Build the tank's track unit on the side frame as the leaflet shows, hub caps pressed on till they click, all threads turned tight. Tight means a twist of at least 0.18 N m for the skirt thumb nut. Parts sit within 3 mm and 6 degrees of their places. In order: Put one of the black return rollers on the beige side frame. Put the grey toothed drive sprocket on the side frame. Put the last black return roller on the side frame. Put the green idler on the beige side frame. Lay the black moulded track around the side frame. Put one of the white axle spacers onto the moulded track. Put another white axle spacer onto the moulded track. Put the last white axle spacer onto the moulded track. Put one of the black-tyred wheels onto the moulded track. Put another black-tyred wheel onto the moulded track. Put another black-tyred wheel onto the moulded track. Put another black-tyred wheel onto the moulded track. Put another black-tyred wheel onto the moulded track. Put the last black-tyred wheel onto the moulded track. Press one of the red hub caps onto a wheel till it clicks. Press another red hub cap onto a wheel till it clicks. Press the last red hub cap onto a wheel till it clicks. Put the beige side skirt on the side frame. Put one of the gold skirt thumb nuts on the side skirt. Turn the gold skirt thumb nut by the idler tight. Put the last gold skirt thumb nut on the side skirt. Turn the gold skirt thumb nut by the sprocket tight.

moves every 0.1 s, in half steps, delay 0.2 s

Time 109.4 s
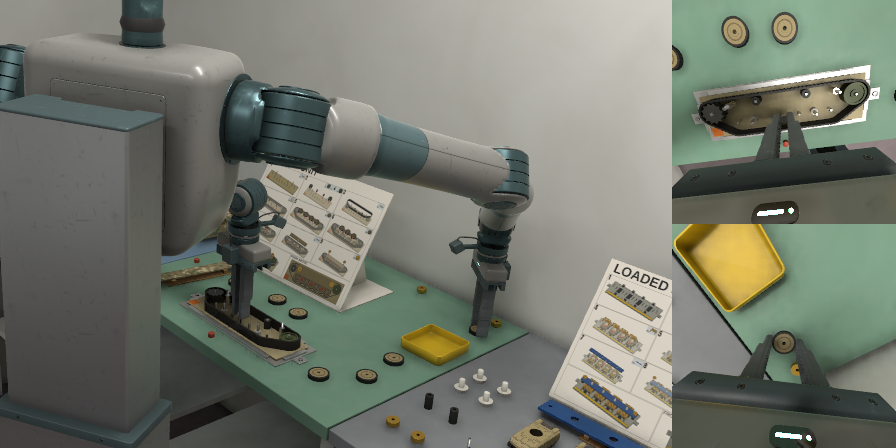C520 R597715671499600500494500600043e579603600 L464709654500600500569500427013e385623681

R494414496 L496520498
R486404495 L498512498500500500510
R459422484 L498504498500500500507
R429444476500502500500e521456473 L498496498
R396468467498504500500 L498470498
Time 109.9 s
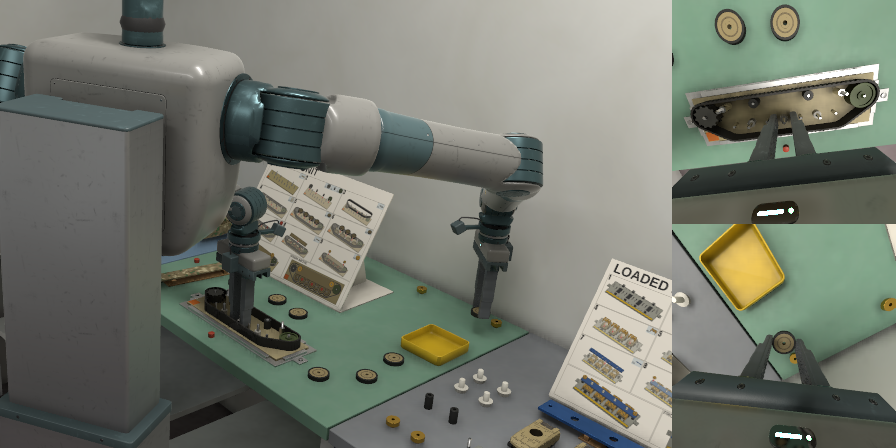C520 R596700670500600500494500600043e584594594 L464713655500600500569500427020e385625680

R376478464496506500500 L496440500
R364484461494508502500 L496418508500506500500
R358488461494510502500 L495410524500514500540
R356488461494510502500 L491424555500534500500
R356488463494510500500 L488442587500554500500
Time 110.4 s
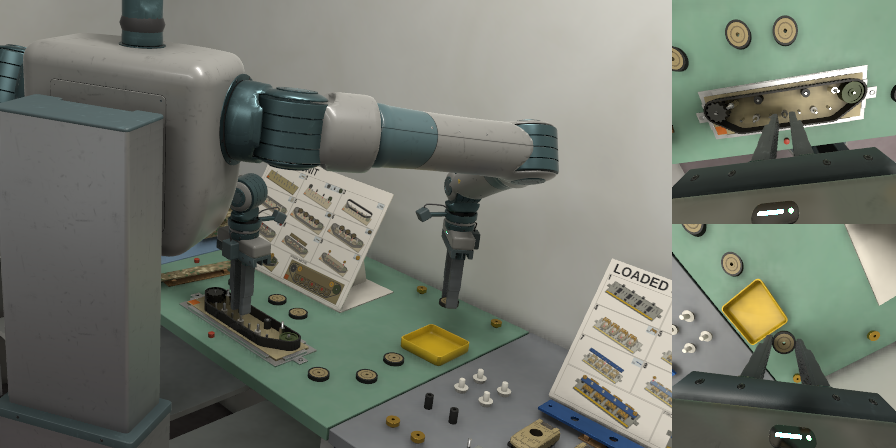C520 R572695663500600498498502600043e586588590 L463702656500600500567500425030e384619683

R356488463494508500500e488496531 L484466615500570500500
R356488463494508500500e482498541 L480482631500580500500
R358488461494510502500e480502543 L479492639500584500500
R356486461494510502500e475506551 L479496641500586500500
R358486461494510502500 L481498641500586500500
